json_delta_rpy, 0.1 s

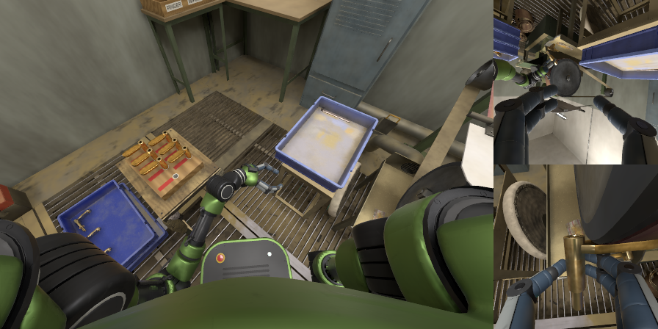R 193 -649 512, 41 -43 -81, -72 -69 1, 20, tips 0 -19 145, 12 18 146, -12 17 146. L 391 -146 691, -5 -94 -35, 100 -5 -3, 51, tips 0 35 146, 12 -34 146, -12 -34 147. Base. Head -4 58. Camera 100 -7 1284, 53 -4 -85, -7 -100 0

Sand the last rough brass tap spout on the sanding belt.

{"right": {"position": {"x": 1.0, "y": -1.2, "z": -1.3}, "grip": 0.04}}
